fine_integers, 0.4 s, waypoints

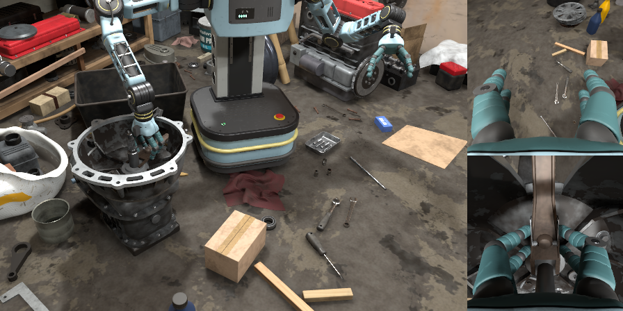R 356 -442 320, 0 0 -100, 68 73 0, 33, tips 19 -25 130, 19 24 131, -19 30 131, -19 -30 131. L 420 392 560, 72 -33 -61, -51 -85 -14, 112, tips 19 66 131, 19 -66 131, -19 -66 131, -19 66 131. Camera 1583 -473 1186, -78 21 -59, 25 97 2
35598,-44184,31969,-11522,-29192,22,3335,1869,-2536,13040,1857,2419,13074,-1857,2959,13088,-1857,-3046,13103,42046,39202,55971,25985,-8153,13347,11170,1857,6612,13103,1857,-6616,13100,-1857,-6616,13100,-1857,6616,13100

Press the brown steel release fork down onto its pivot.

35631,-44209,31918,-11517,-29207,36,4910,1871,-3466,13065,1857,3597,13069,-1857,3822,13110,-1857,-3903,13124,42033,39226,55961,25978,-8152,13367,11170,1857,6612,13103,1857,-6616,13100,-1857,-6616,13100,-1857,6616,13100
